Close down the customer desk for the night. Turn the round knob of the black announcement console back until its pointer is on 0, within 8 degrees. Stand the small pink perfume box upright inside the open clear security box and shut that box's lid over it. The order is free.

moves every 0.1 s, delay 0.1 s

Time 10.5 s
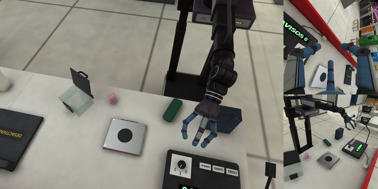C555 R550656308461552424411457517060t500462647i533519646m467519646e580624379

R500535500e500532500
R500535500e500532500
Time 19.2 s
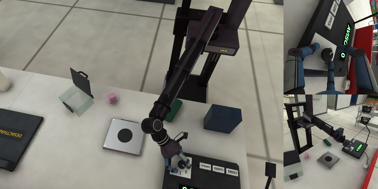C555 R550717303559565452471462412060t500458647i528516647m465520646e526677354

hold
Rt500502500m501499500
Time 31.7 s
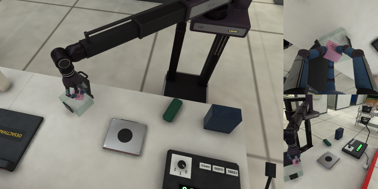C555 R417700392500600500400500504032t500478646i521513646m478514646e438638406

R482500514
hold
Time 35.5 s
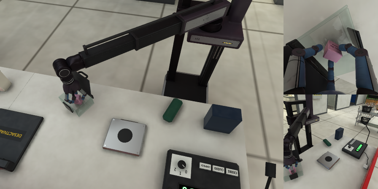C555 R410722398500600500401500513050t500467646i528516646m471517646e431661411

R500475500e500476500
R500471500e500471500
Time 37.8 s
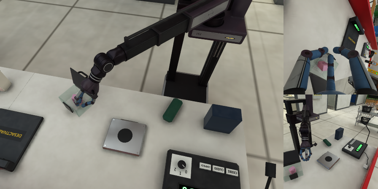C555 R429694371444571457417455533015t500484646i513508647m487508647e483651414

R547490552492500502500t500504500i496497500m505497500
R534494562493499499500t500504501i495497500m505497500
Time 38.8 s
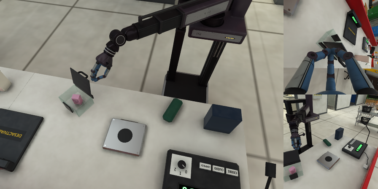C555 R439691408447566447415462537000t500493648i506504648m494504648e493651453

R475497474498500501500i493496496
R476497471
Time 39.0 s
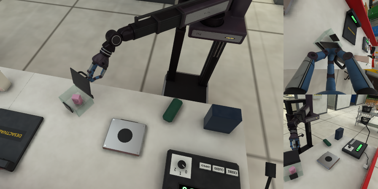C555 R434691407447566447415462538000t500493648i506504648m494504648e489651452

R476499470
R475501470501500500500
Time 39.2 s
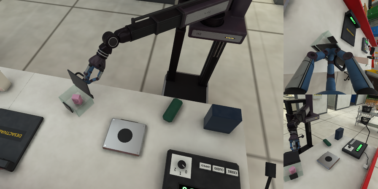C555 R431691402447565446415462538000t500493647i506504648m494504648e485651448

R476505470503500498500
R477508471504500496500i494496496
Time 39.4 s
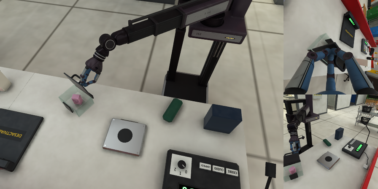C555 R427691398447565446416462538000t500492647i506503648m494504648e481651444

R479511474505500495500
R482512477506500494500m506496496
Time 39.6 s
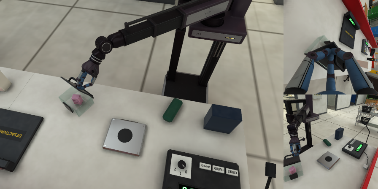C555 R423692393448567447415463537000t500492647i506503648m494504648e477651439

R485512482506500494500
R489511486506500495500
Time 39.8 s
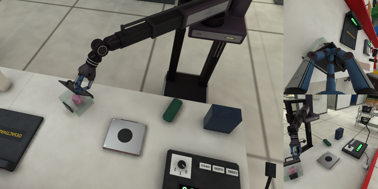C555 R420694390450570449414464536000t500492647i506503648m494503648e473651434

R493507492504500496500
hold
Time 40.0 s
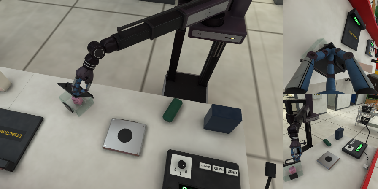C555 R418696387452573451413466535000t500492647i506503648m494503647e469651430

Rt500508496i490494494m510494494
Rt500510494i486492491m514492491
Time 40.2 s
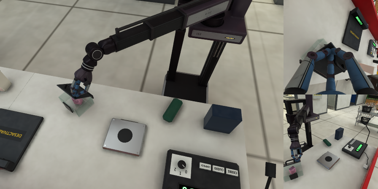C555 R418697386453574453412466534000t500492647i506503648m494503647e468651429

hold
Rt500510495
R500501500i486492492m514492492
R500505500e499505500
R500513500t500504498i494496497m506496497e500513500
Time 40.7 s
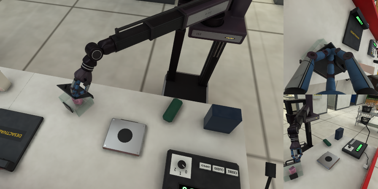C555 R418697386453575453412467534000t500493647i506503647m494503647e468651429

R500523500e499521499
R500532500t500506497i492495495m508495495e498528498
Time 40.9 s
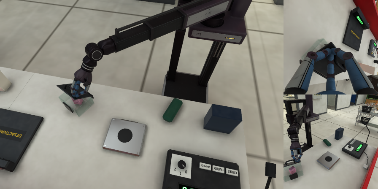C555 R418698386453575453412467534000t500493647i506503648m494503648e468652429

R500536500t500510495i488493492m512493492e498531498
R500536499t500511494i486493491m514492491e498532498
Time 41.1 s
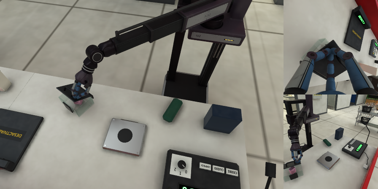C555 R418702386453575453412467534000t500492647i506503648m494503648e468656429

R500531499e501532501
R500522500e501524501
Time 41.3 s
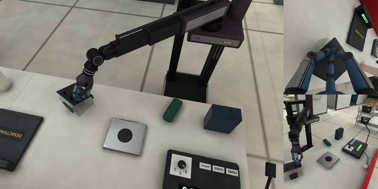C555 R418707386454575453412467534000t500493647i506503647m494503647e467661428

R500512500t500511495
hold
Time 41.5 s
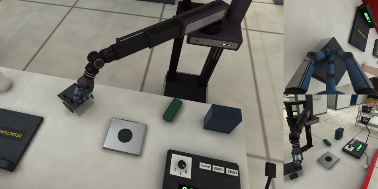C555 R418711386453575453412467534000t500493647i506503647m494503647e467665428

hold
hold
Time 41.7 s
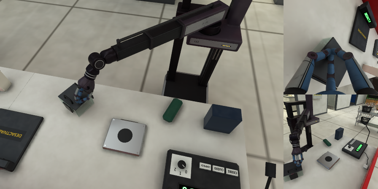C555 R418712386453574452412467534000t500494647i506504648m494504647e468667429

R500495502497500503500t500508496i488492492m512492492
R502487504493500507500t500494499i501500497m499500497
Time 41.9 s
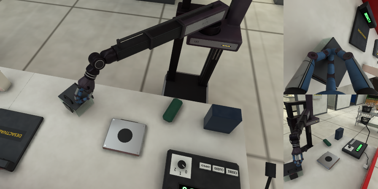C555 R418712386453574452412467534000t500494647i506504648m494504648e468667429

R506476507489500512500t500477501i521512500m478512500
R512467512485500515500t500468500i532519500m469518500
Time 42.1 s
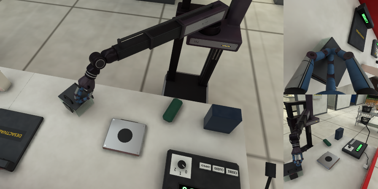C555 R418711387451571450413465536001t500490646i507504646m493504646e469667430

R519461519483500517500m471517500
R525458525482500518500t500482499
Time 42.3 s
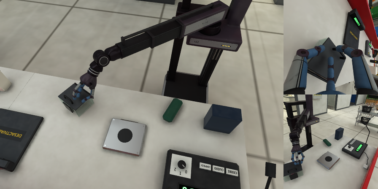C555 R419705388445563445416461538047t500468647i527516648m473515647e473667434

R530460530484500516500i507504499
R533466532487500514500m497502500
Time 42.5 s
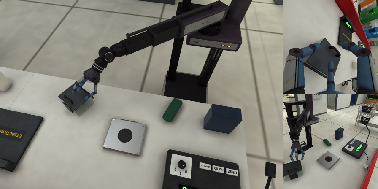C555 R423699392440552439420458542069t500458647i537521647m463521646e479667440

R530475531490500510500t500498500
R525482526493500507500
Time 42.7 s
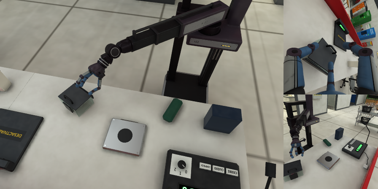C555 R428694396437544436423455545073t500456647i538522647m462522646e487667447

R517489518
hold
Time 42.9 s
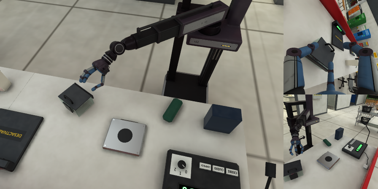C555 R432691401435539434425454547073t500455647i539522647m461522647e492667452

hold
hold
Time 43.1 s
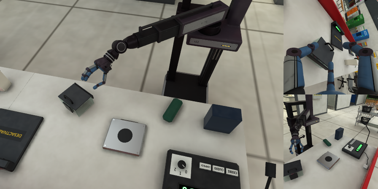C555 R433690402435538434425454547073t500455647i539522647m461522647e495667455

hold
hold
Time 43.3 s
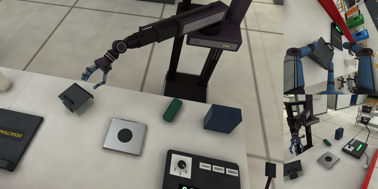C555 R433690402435538434425454547073t500455647i539522647m461522647e495667455

hold
hold
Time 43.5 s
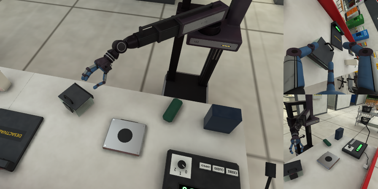C555 R433690402435538434425454547073t500455647i539522647m461522647e495667455

hold
hold
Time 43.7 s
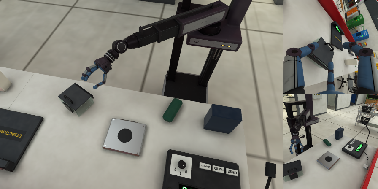C555 R433690402435538434425454547073t500455647i539522647m461522647e495667455

hold
hold
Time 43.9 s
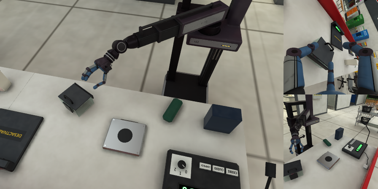C555 R433690402435538434425454547073t500455647i539522647m461522647e495667455

done
